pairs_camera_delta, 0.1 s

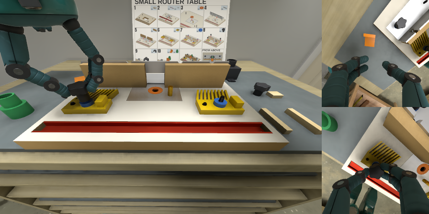R -152 -39 193, 0 78 63, 76 -41 50, 21, tips 0 -20 145, 12 19 146, -12 19 147. L -303 -209 268, -1 79 61, 61 48 -62, 31, tips 0 24 145, 12 -24 147, -12 -24 147. Base. Head 0 38. Camera 179, 0 -79 -62

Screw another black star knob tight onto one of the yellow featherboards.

R: position x=+0 y=+0 z=+0 rotation rx=+0.0 ry=+23.2 rz=+18.2 grip=-15 thumb thumb_x=+0 thumb_y=+26 thumb_z=-12 index index_x=+0 index_y=-20 index_z=-8 middle middle_x=+0 middle_y=-22 middle_z=-9 | L: position x=+0 y=+0 z=+0 grip=+1 thumb thumb_x=+0 thumb_y=+0 thumb_z=+0 index index_x=+0 index_y=+1 index_z=+0 middle middle_x=+0 middle_y=+0 middle_z=+0 | base forward=+0 left=+0 turn_left=+0.0
